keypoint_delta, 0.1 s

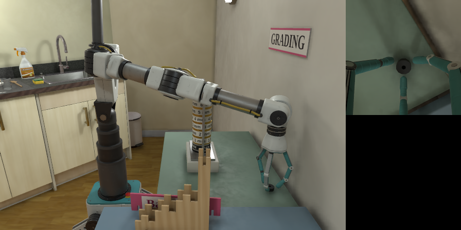R 341 548 791, 0 100 0, 40 0 -91, 43, tips 0 -28 199, 24 14 200, -24 14 199. Base. Camera 569, -1 33 95, 100 2 0

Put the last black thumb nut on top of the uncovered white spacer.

R499509500499499504503499495t500500500i500500500m500500500 B500500500
